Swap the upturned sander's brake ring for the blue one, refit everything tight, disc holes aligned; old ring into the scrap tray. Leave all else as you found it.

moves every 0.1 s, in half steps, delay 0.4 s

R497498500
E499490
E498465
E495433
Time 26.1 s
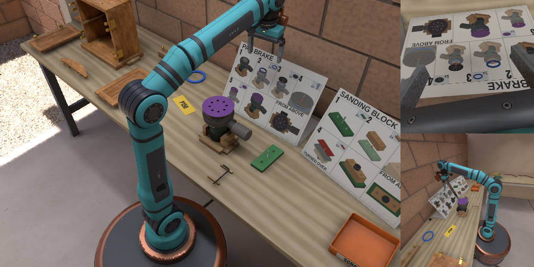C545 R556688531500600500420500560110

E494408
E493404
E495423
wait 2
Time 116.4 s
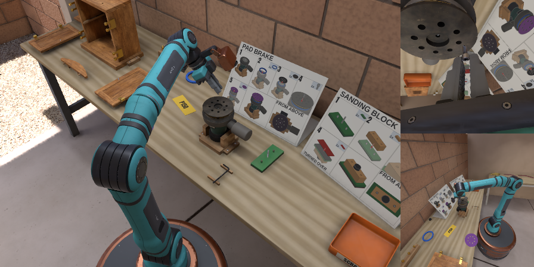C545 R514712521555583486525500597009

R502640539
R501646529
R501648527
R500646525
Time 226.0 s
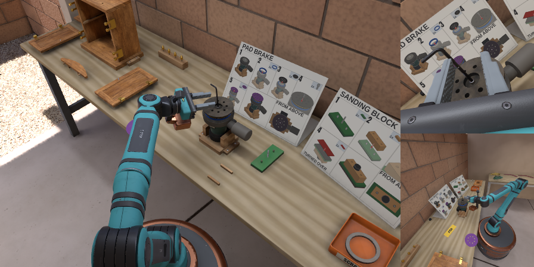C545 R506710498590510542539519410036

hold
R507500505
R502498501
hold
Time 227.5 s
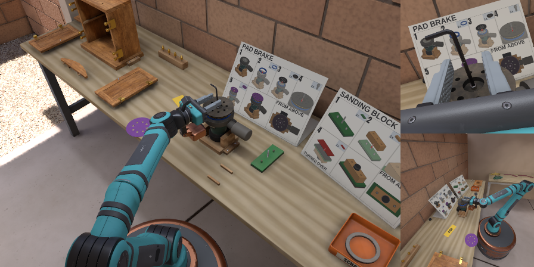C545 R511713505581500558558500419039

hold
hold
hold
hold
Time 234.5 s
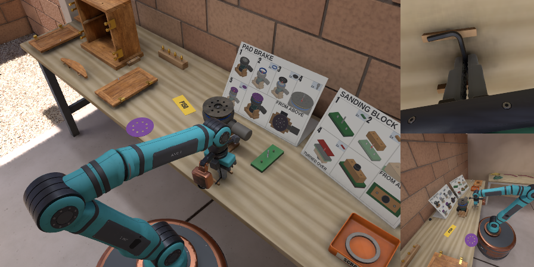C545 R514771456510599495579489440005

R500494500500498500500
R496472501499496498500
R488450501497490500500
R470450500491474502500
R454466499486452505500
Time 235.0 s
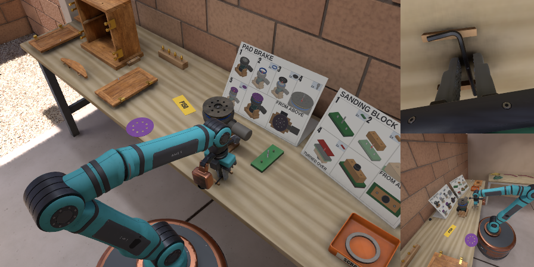C545 R513771456510599495579490440018

R439484496480432506500
R430494495477416509500
R423496496476408509500
R420496495473406509500
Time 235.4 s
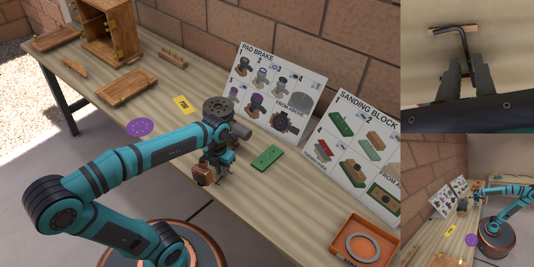C545 R511765456510599494583488446018

R420498495471406510500
R420498495470406508500
R420498496471404508500
R421496496470406508500
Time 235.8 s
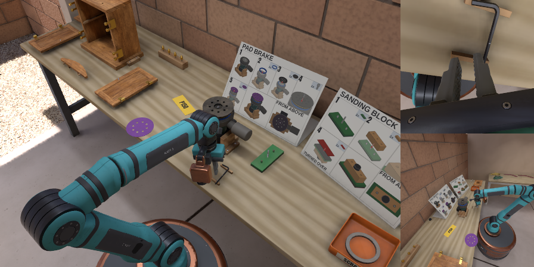C545 R501764456510598486598488488018

R423496496470408508500
R425496498470412507500
R428498500469414506500
R431498501469416505500
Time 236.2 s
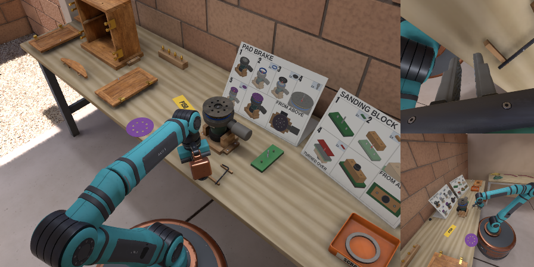C545 R488764455516596477592494539018

R435496506467416506497
R442496513466414505497
R449496520464412505500
R455496528461410506500
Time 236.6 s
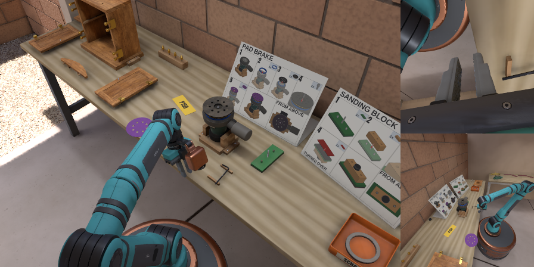C545 R477763455526592471563506577018

R460496533458410506500
R464496537456410505500
R466496538454412502500
R465496537454412502500
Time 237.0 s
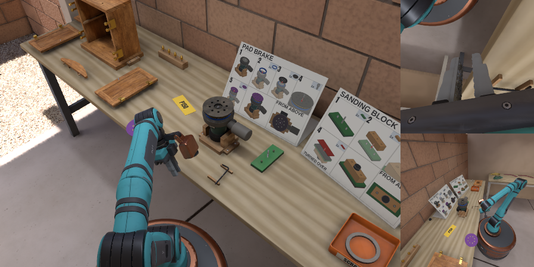C545 R468763456538587470522523595015

R466494538451414500500
R464494538449416501500
R465494538446416500500
R464494538445418499500
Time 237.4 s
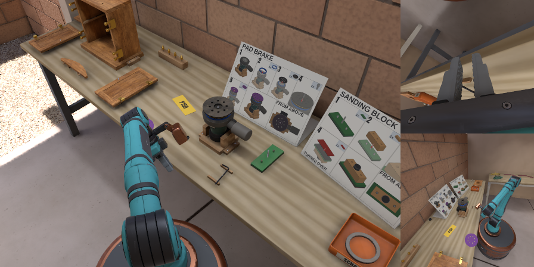C545 R463762462551581471476545586015

R465494538443418496500
R465494537441420493500
R465494537439422492500
R464494539436424491500
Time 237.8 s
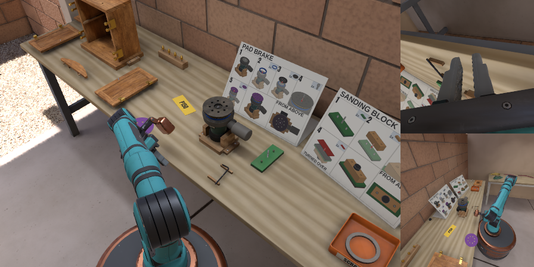C545 R457762468563574477444565552015

R464494539436426490500
R463494539435426487500
R464494539434428485500
R462492539432428483500
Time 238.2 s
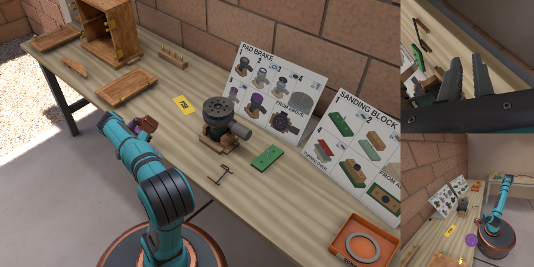C545 R452761474574565485434575502015

R463492540431432481500
R462492541431432478500
R462492540429434476500
R461492541427436473500
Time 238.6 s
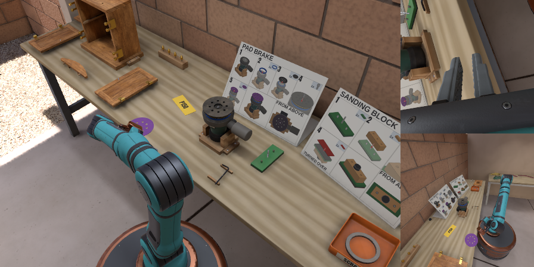C545 R446760480583556495449571451015

R462492540427438471500
R460492541428440467500
R460492540428442466500
R460492540428442463500
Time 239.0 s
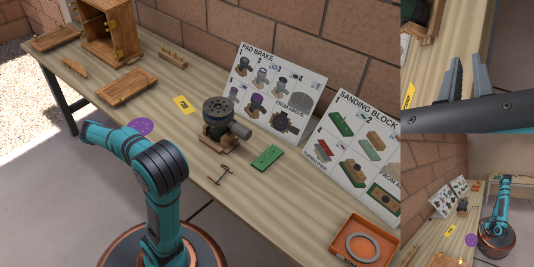C545 R441759487588546507481549415015

R460492541427444460500
R459492540428446456500
R458492542428448453500
R457492541429450450500
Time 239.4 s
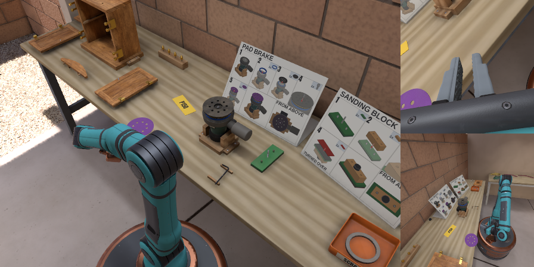C545 R435758494591536520517512402015

R457492542432452447500
R458492541433454444500
R456492541432456442500
R456492540433458439500
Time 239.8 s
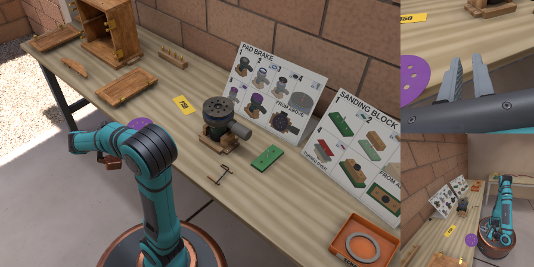C545 R428757500590526535542468415015

R456492542436458436500
R455492540438460434500
R457492539443464435500
R461492535449468438500
